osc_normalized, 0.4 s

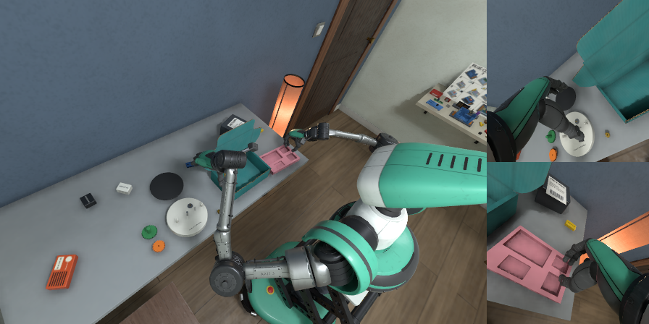R 511 -189 71, 0 0 -100, 100 -4 0, 28, tips 15 25 124, 23 68 125, 6 68 125, -10 40 66, -21 39 59. L 516 300 219, 0 0 -100, -100 0 0, 96, tips 15 12 123, 21 -106 124, 4 -106 125, -13 -107 122, -28 -104 102. Base. Camera 132 600 904, 40 -48 -78, -63 -77 15

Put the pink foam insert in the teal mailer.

[-0.003, -0.001, -0.146, 0.000, 0.001, -0.028, 0.36, 0.000, -0.012, 0.000, 0.000, 0.008, 0.000, 0.000, 0.011, 0.000, 0.000, 0.000, 0.000, 0.000, 0.000, 0.000, 0.000, 0.000, 0.000, 0.000, 0.000, 0.000, -1.00, 0.000, 0.000, 0.000, 0.000, 0.000, 0.000, 0.000, 0.000, 0.000, 0.000, 0.000, 0.000, 0.000, 0.000, 0.000, 0.000, 0.000, 0.000]
